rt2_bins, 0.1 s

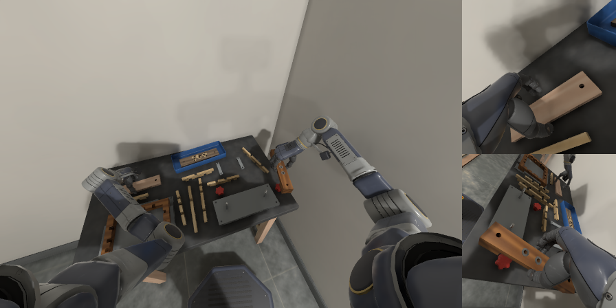R 515 -254 122, 0 -1 -100, 0 100 -1, 34, tips 16 21 124, 24 70 126, 7 70 125, -10 43 56, -22 42 51. L 530 428 32, 0 0 -100, -95 -32 0, 67, tips 15 -6 124, 24 -88 126, 7 -88 125, -10 -40 66, -21 -39 59. Base. Camera 113 -6 672, 67 -4 -74, -7 -100 0

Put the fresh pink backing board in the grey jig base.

0 128 128 128 128 128 128 203 128 128 128 128 128 128 128 128 128 128 128 128 128 128 128 128 128 124 128 128 128 75 128 128 128 128 128 128 128 128 128 128 128 128 128 128 128 128 128 128
